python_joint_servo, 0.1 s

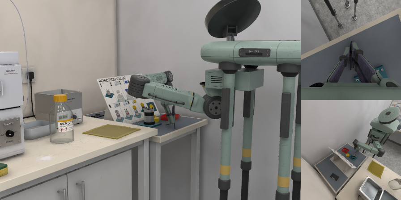R joints -37 104 82 120 59 100 122, 526 -136 42, -28 15 -95, 46 89 0, 3. Torso joints 609. Base. Camera -437 1522 477, 55 -82 -16, -83 -56 0
arm.servo_j([-0.649, 1.813, 1.436, 2.103, 1.021, 1.738, 2.133])
arm.gripper.move(0.003)
torso.move(0.609)
base.move(0.000, 0.000, 0.000)

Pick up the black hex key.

arm.servo_j([-0.648, 1.823, 1.448, 2.101, 1.020, 1.730, 2.140])
arm.gripper.move(0.018)
